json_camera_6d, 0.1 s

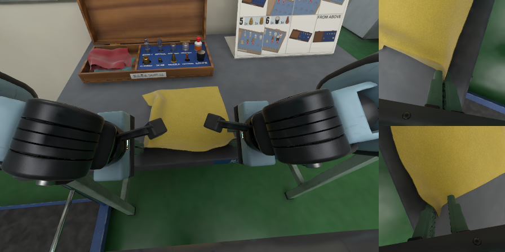R 107 25 389, -10 11 99, -6 -99 11, 20. L -120 52 373, 8 18 98, 6 98 -18, 2. Base. Head -4 53. Camera 353, 0 -60 -80
{"right": {"position": [0.107, 0.025, 0.389], "rotation": [-0.993, 0.048, -0.110, -0.059, -0.993, 0.106], "gripper": 0.020}, "left": {"position": [-0.120, 0.052, 0.373], "rotation": [0.995, -0.069, -0.066, 0.056, 0.981, -0.183], "gripper": 0.002}, "base": [0.000, 0.000, 0.000], "head": [-0.069, 0.926]}

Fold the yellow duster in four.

{"right": {"position": [0.112, 0.023, 0.389], "rotation": [-0.993, 0.050, -0.104, -0.064, -0.989, 0.132], "gripper": 0.020}, "left": {"position": [-0.120, 0.052, 0.373], "rotation": [0.996, -0.068, -0.065, 0.055, 0.981, -0.183], "gripper": 0.000}, "base": [0.000, 0.000, 0.000], "head": [-0.069, 0.926]}
